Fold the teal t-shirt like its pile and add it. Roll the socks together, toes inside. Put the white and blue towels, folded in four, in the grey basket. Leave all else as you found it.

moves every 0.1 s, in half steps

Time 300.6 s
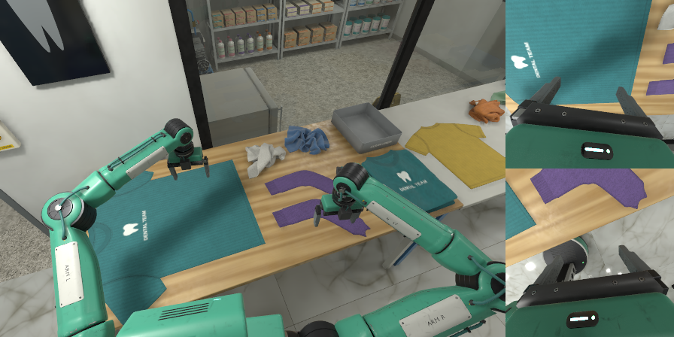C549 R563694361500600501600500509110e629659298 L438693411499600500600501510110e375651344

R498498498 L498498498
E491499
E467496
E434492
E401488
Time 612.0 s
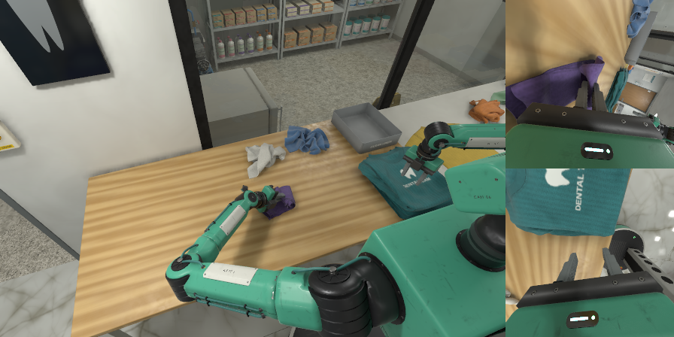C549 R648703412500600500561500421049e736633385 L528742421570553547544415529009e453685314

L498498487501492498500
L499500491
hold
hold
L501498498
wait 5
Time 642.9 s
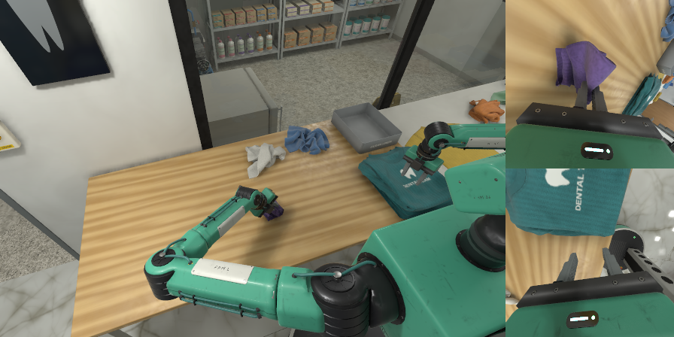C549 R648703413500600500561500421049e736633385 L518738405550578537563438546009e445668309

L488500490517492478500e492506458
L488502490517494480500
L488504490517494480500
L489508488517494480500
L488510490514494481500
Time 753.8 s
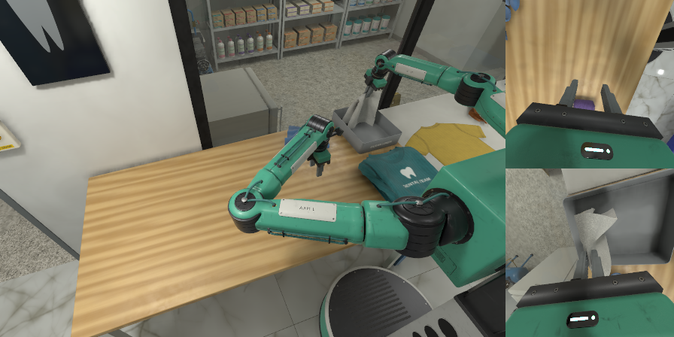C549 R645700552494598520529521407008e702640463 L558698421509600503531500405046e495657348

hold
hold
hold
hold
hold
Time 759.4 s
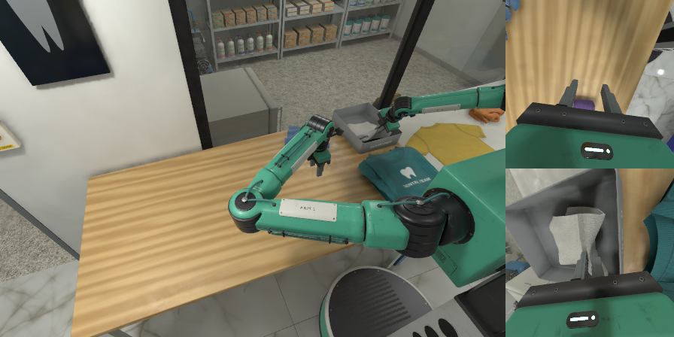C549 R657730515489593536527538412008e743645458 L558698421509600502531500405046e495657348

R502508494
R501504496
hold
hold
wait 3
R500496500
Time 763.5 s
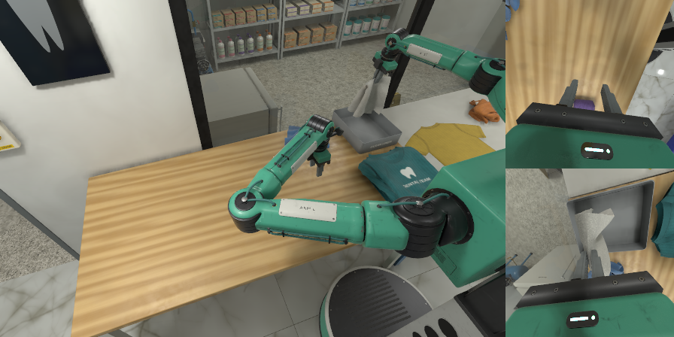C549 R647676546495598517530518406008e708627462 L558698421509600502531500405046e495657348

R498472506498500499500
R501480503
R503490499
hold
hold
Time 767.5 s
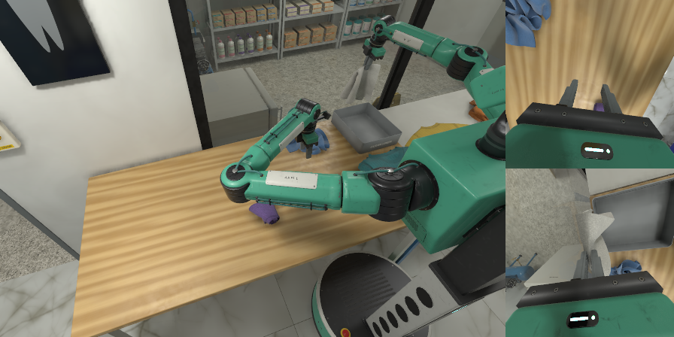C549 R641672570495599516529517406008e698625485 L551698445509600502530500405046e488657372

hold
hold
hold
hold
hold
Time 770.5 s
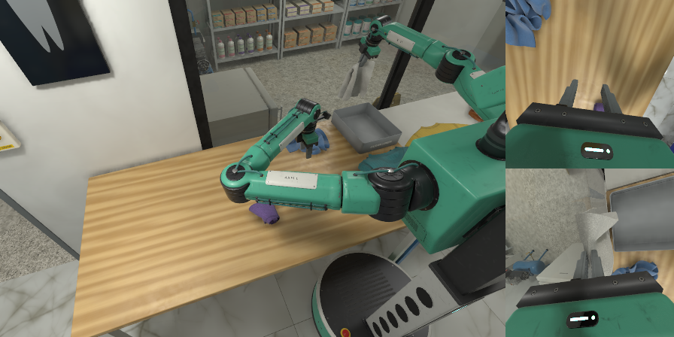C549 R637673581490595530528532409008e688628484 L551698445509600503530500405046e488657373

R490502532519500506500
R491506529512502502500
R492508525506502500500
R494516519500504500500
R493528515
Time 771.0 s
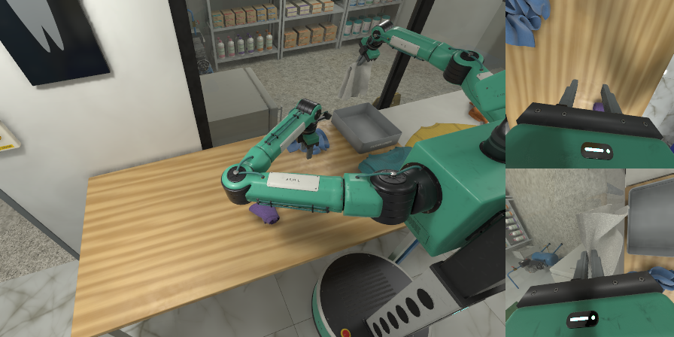C549 R637673584486590542528544415007e695629485 L552698444509600503530500405046e488657373

R491546516494504498500
R492564519496502499500
R490582518
R493588521498502499500
R493594521
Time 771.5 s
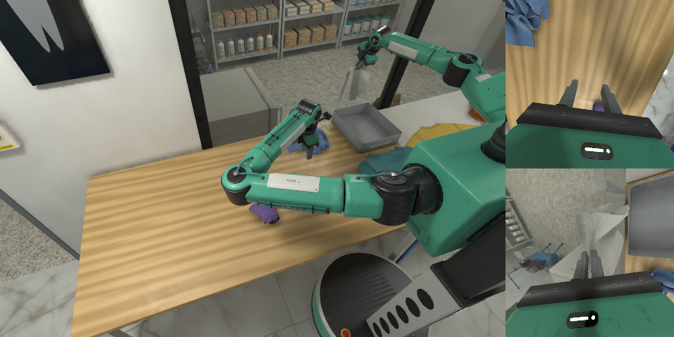C549 R636680584486589543527545415008e695632485 L551698443509600503530500405046e488657373

R496592520
R498510512498500499500 L499504510
hold
hold
hold
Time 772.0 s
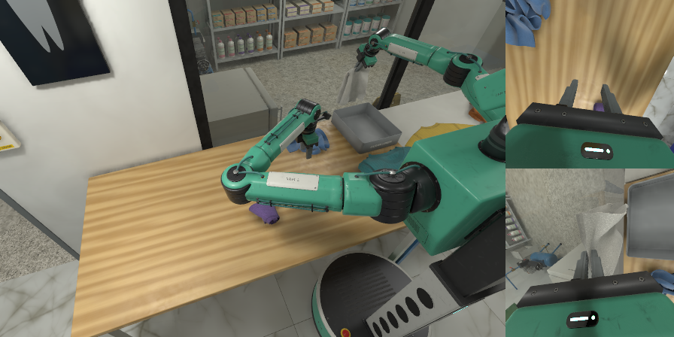C549 R636681584486590542527544415008e697632486 L551698445509600503530500405046e488657373

hold
R499510510
R501510509
R502508507
R503508505
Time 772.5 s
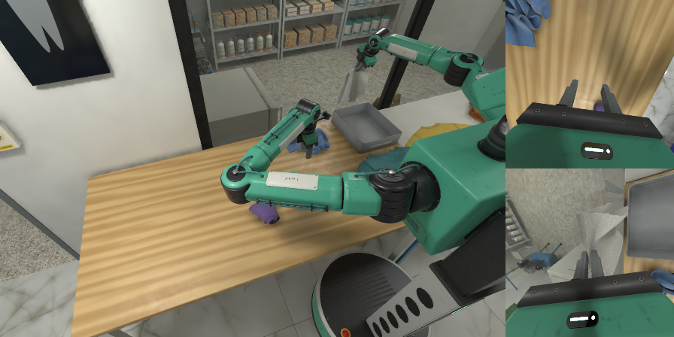C549 R636681584486590542527544415008e698632486 L551699445509600503530500405046e488657373

hold
R504506501
hold
R504506499
R505504497
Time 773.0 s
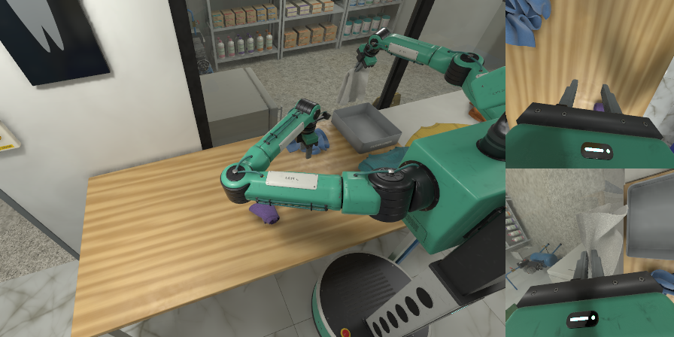C549 R636681584486590542527544415008e699632486 L551699445509600502530500405046e488657372

hold
hold
R503498497
hold
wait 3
R505494491
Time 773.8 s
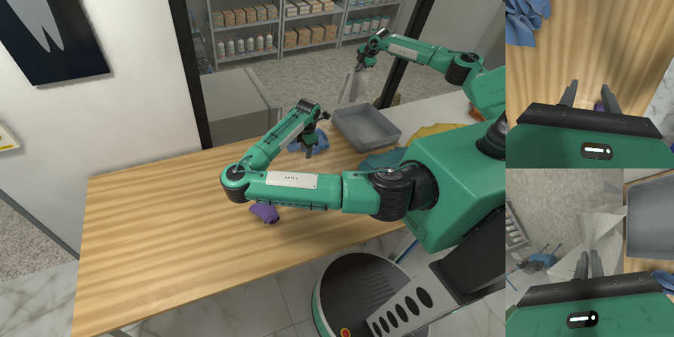C549 R636682584486590542527544414008e700631486 L551699445509600502530500405046e488657372

R507490485
R509486478498502499500
R511482472
R513480464498500499500
R515480459496500499500
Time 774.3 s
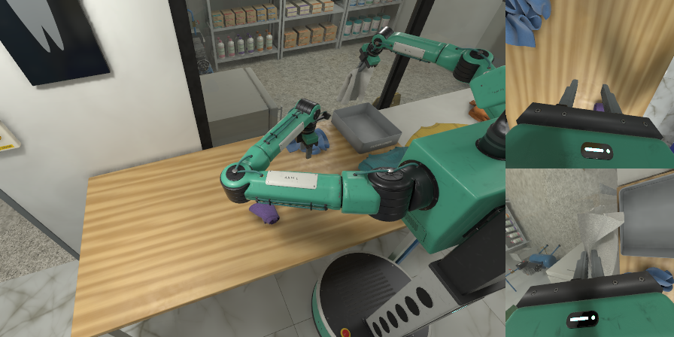C549 R638678578487590541527543414008e708628485 L551699445509600502530500405046e488657372

R516480457496502499500
R516478457496500499500
R516482457494500498500
R516484457
R516490455496500499500
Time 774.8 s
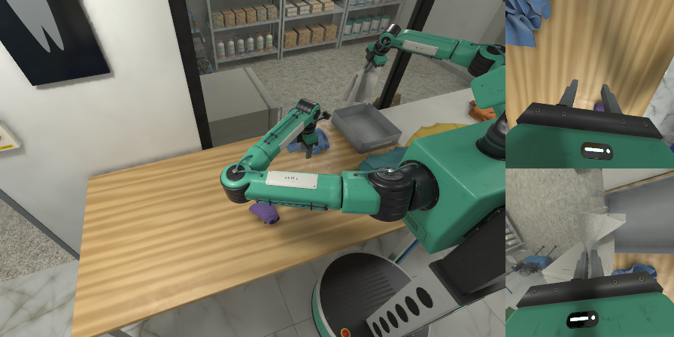C549 R641674568489592538527539412008e718623483 L551699445509600502530500405046e488657372

R514494454496500499500
R514496456496500499500
R516498455
R516500455496500499500
R516500455
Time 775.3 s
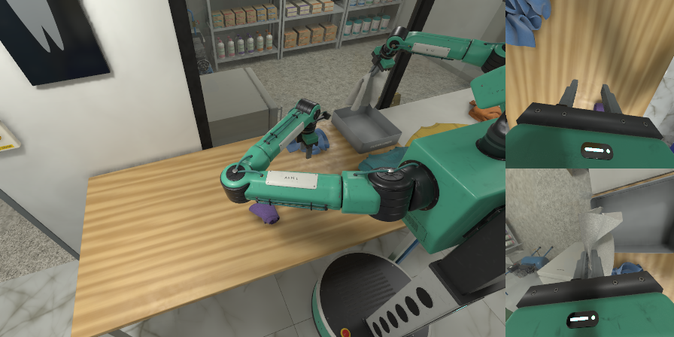C549 R645673555490593536527537411008e728621481 L551699445509600502530500405046e488657372

R514498456
R514498454
R516498455496500501500e524492491
R516498455
R514498454
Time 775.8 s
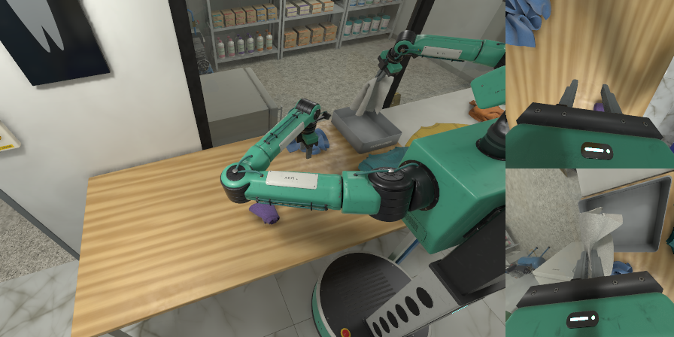C549 R649673543489593534527536411008e736619478 L551699445509600502530500405046e488657372

R514498454498500499500
R516498455496500499500
R514498454
R515498452
R515498452498500499500
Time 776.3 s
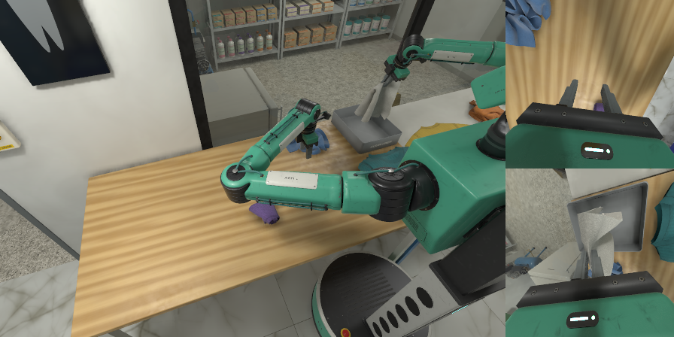C549 R653673531490594533528535410008e744619475 L551699445509600502530500405046e488657372

R516498455496500499500
R514498454
R514498454
R514498454498500499500e516494490
R516498455496500499500e516490488
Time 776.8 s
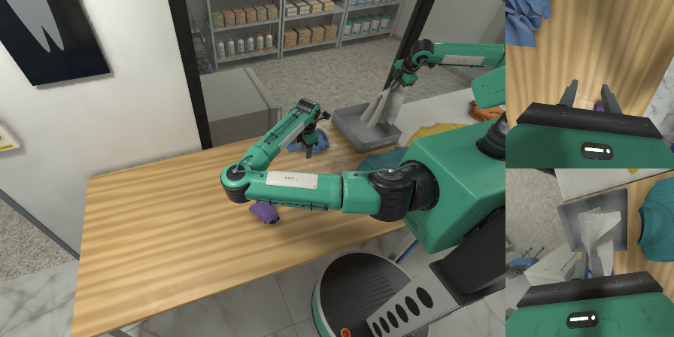C549 R656673520490594532528533410008e751618471 L551699445509600502530500405046e488657372

R514498454e516496490
R514500454
R514498454498500499500
R516498455496500499500
R517498453
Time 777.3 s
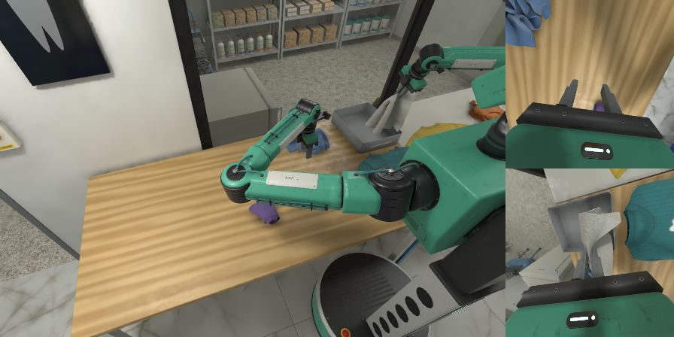C549 R660673507491595530528531409008e756618468 L551699445509600502530500405046e488657372

R515500450496500499500
R515500450
R515500452496500499500
R514502454e514496490
R514502456
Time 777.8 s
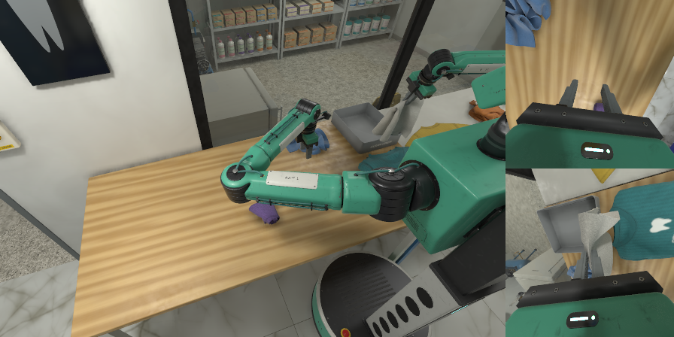C549 R664673495491596528528529409008e761618464 L551699445509600502530500405046e488657372

R514502456496500499500
R512510460
R511518466
R508528475
R504534487
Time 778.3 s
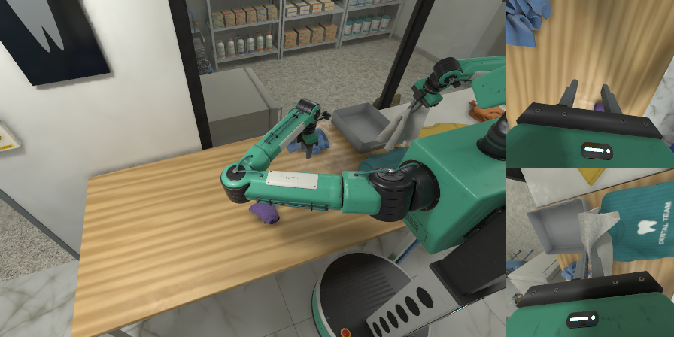C549 R667678485492596527528528408008e764620462 L551699445509600502530500405046e488657372

R500534500
R499528510
R496520513
R496514511
R498506506
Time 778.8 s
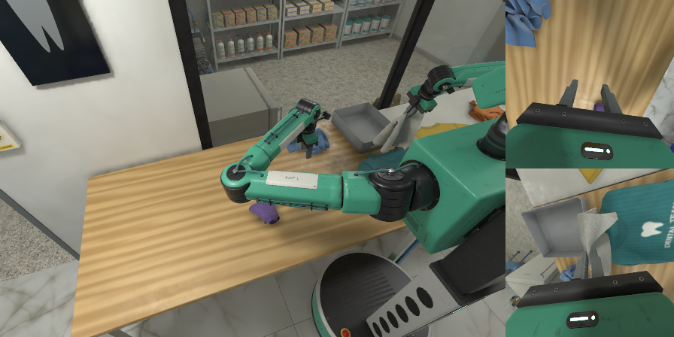C549 R666685488492596527528528408008e763623464 L551699445509600502530500405046e488657372

Re497494501
hold
hold
hold
hold
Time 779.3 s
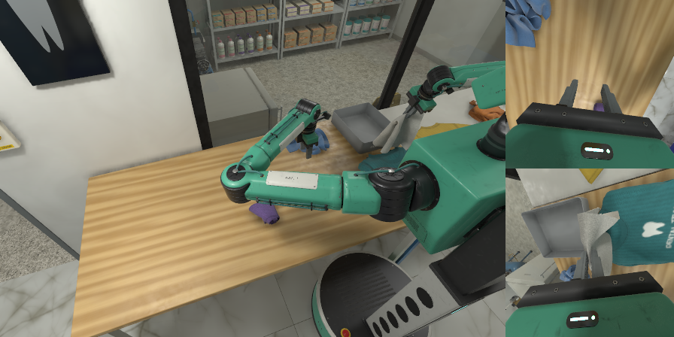C549 R666685488492596527528528408008e763622464 L551699445509600502530500405046e488657372

hold
hold
hold
hold
hold
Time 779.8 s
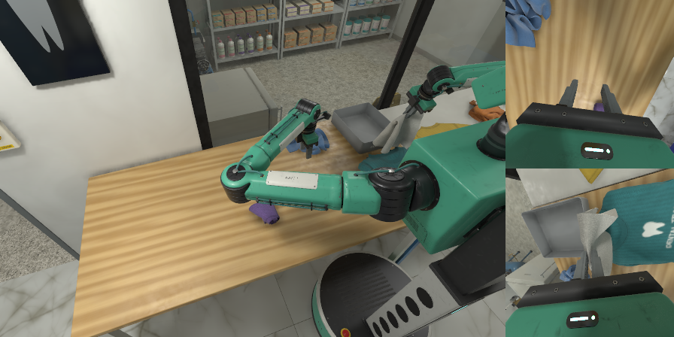C549 R666685488492596527528528408008e763622464 L551699445509600502530500405046e488657372

hold
hold
hold
hold
hold
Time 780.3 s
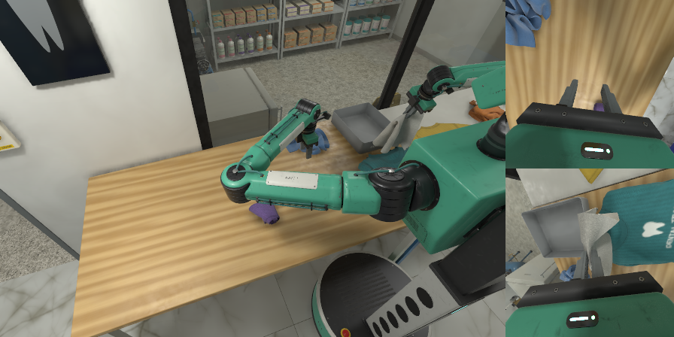C549 R666685488492596527528528408008e763622464 L551699445509600502530500405046e488657372

hold
hold
hold
hold
hold
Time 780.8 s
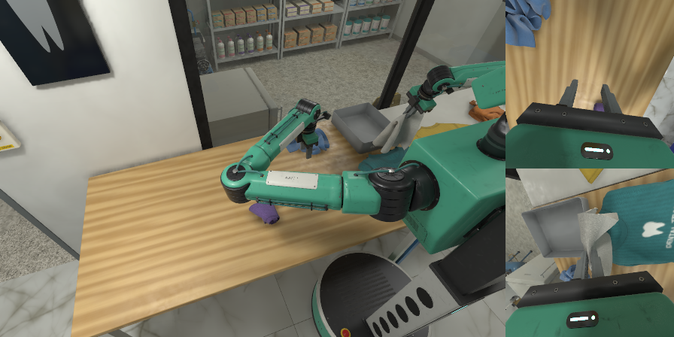C549 R666685488492596527528528408008e763622464 L551699445509600502530500405046e488657372

hold
hold
hold
hold
hold
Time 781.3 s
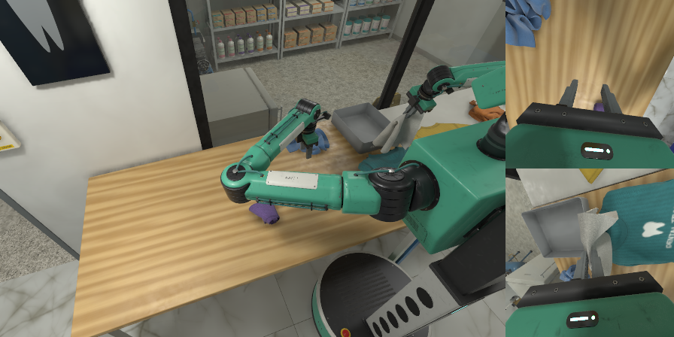C549 R666685488492596527528528408008e763622464 L551699445509600502530500405046e488657372

hold
hold
hold
hold
hold
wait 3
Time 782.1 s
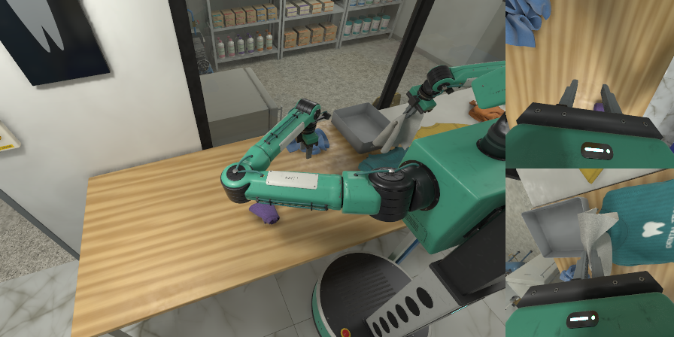C549 R666685488492596527528528408008e763622464 L551699445509600502530500405046e488657372

hold
R499500502
R498502508
R495506511
R493508515498500499500
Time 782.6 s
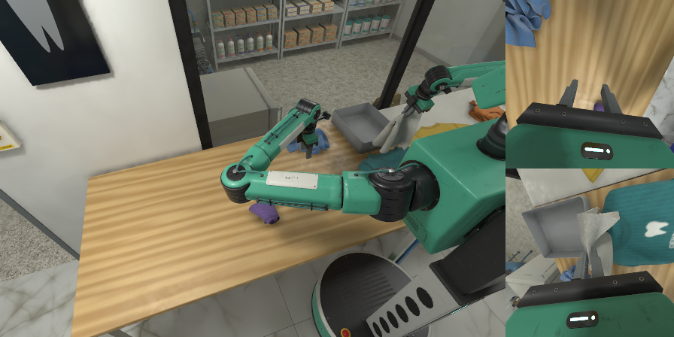C549 R665687490492596527528528408008e762623465 L551699445509600502530500405046e488657372

R493510521
R493512523498500499500
R493514523498500499500
R492516525496500499500
R492516525
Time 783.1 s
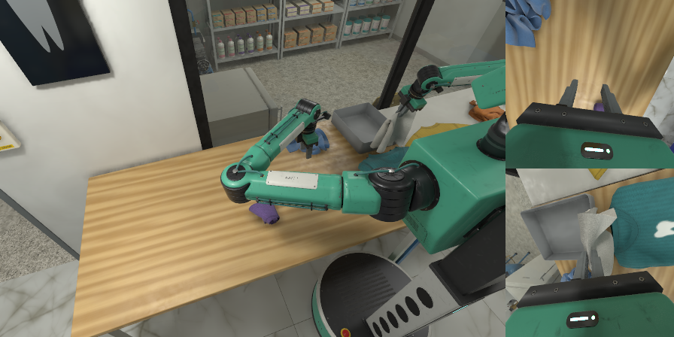C549 R663691498493597524529525408008e759624468 L551699445509600502530500405046e488657372

R493516523496500499500
R493514523496500499500
R493512523496500499500
R492514525496500499500
R492512525494500498500e479498512
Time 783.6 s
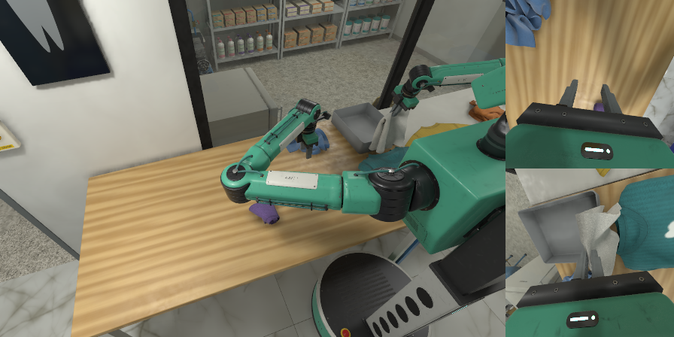C549 R661695505494598520529521407008e754626471 L551699445509600502530500405046e488657372

R494512525494500498500
R494512525496500499500
R492512525496500499500
R492512525496500499500
R492512525496500499500
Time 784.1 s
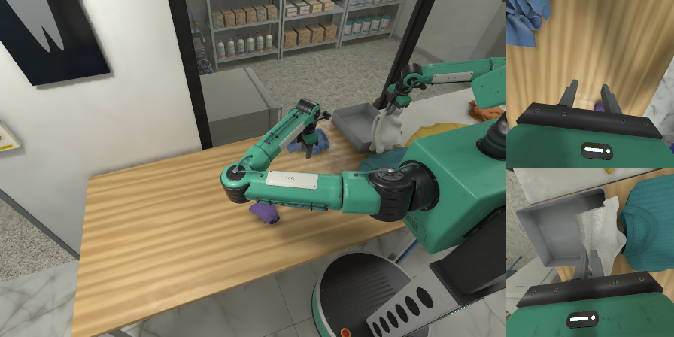C549 R658699512495599516529517406008e749627474 L551699445509600502530500405046e488657372

R492512525496500499500
R492512525496500499500
R492512525496500499500
R494510525496500499500
R494510525
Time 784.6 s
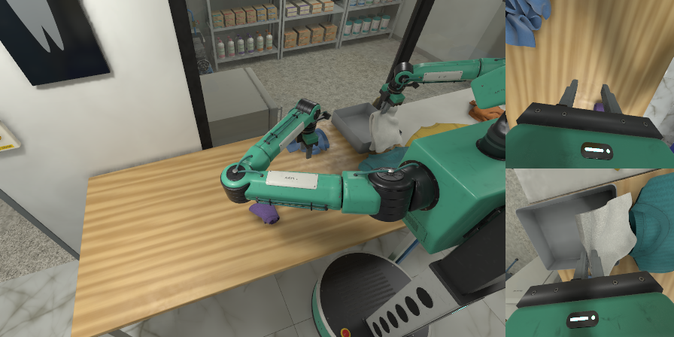C549 R656703520496599513529513405008e744630477 L551699445509600502530500405046e488657372

R492512525496500499500
R492514525496500499500
R494514525498500499500
R494514525498500499500
R494514525
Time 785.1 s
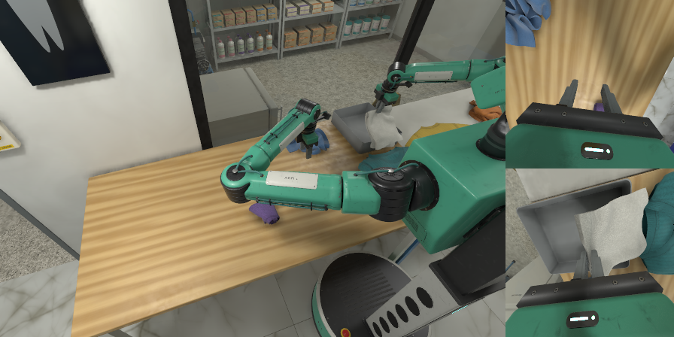C549 R654707527497599510529510405008e738632480 L551699445509600502530500405046e488657372

R492514525498500499500
R492514525
R493514523498500499500
R493514523498500499500e470508509
R494516525498500499500
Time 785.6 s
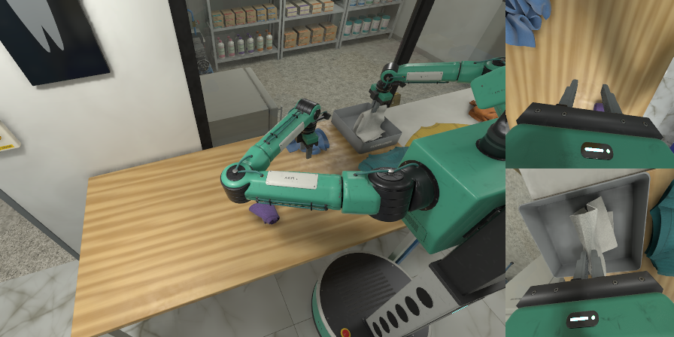C549 R652711534498600508530508405008e731635482 L551699445509600502530500405046e488657372

R492516525498500499500
R493516523498500499500
R493516521
R495516524
R495516524498500499500
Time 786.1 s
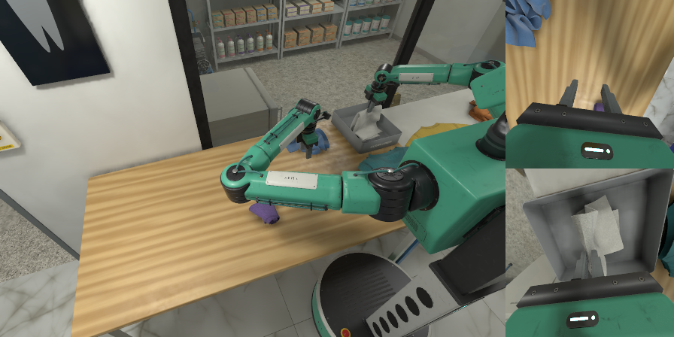C549 R649717542498600506530507405008e725639484 L551699445509600502530500405046e488657372

R493518523
R493518523
R493518521
R495518522
R495518522
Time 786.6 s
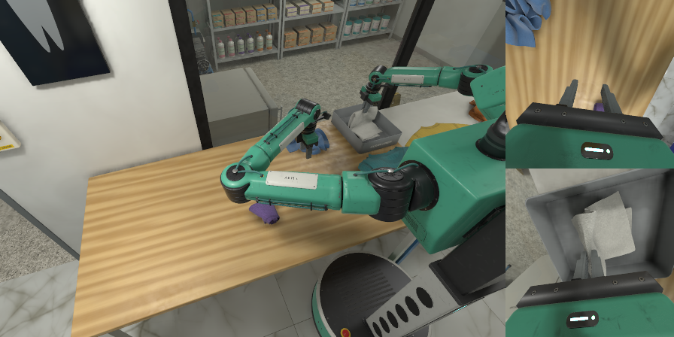C549 R647723548498600505530506405008e717643485 L551699445509600502530500405046e488657372

R495518522
R493520521
R493520523
R493518521502500501500
R497516518
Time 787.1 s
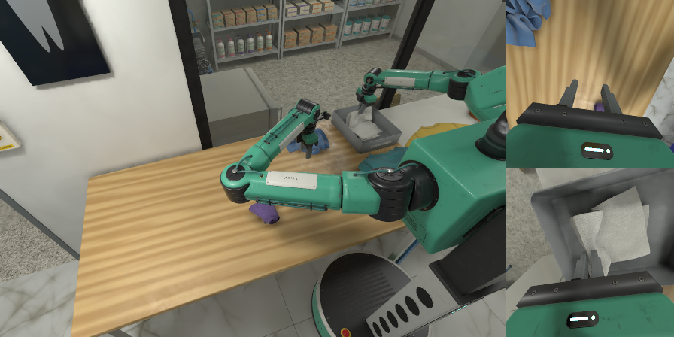C549 R645729555498600506529506405008e710648486 L551699445509600502530500405046e488657372

R498514514
R499510510
R500508506
R499502502
hold
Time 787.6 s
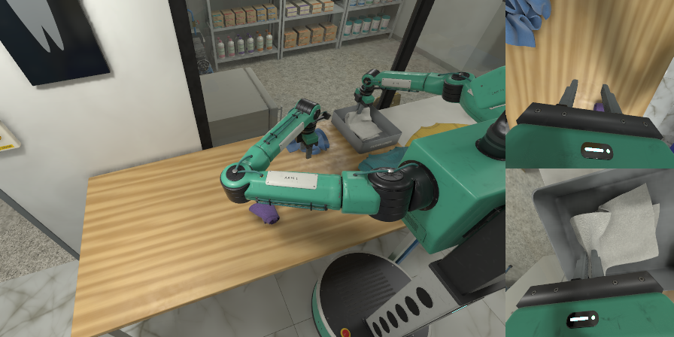C549 R644731557498600506529506405008e706651486 L551699445509600502530500405046e488657372

hold
R503498499
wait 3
R503500499
R501502503
R501506504502500501500
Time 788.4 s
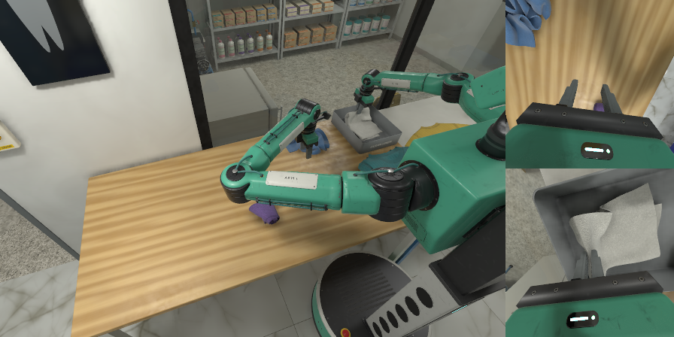C549 R644732558498600506529507405008e705652486 L551699445509600502530500405046e488657372

R500510506
R500512506502500501500
R498514506
R500516506502500501500
R501516504
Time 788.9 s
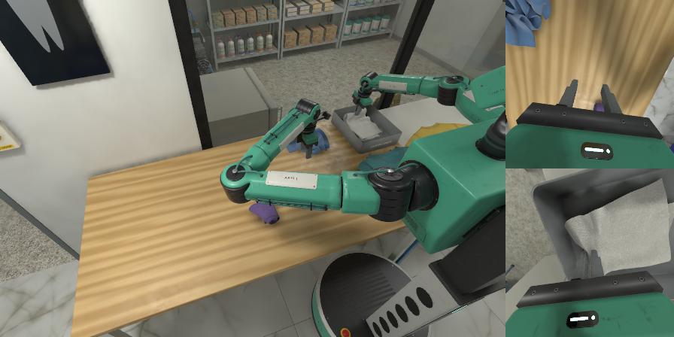C549 R644736560497600508529508405008e702655486 L551699445509600502530500405046e488657372

R501516503
R499516502
R500516500
R501514498
R503508499
